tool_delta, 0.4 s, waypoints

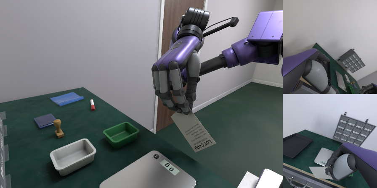R 151 215 455, 18 95 -26, -80 -1 -60, 0, tips 27 70 216, 36 92 219, 7 92 218, -22 88 213, -49 92 191. L 479 207 131, -81 11 58, 57 -11 82, 168, tips 26 18 216, 37 -182 218, 7 -183 219, -22 -184 213, -49 -181 180. Camera 389, 1 36 93, 100 -2 0

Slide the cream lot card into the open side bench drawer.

R508499506502503499501t501506498i500495498m500497499r500501500l500501500 L500501500500500500500
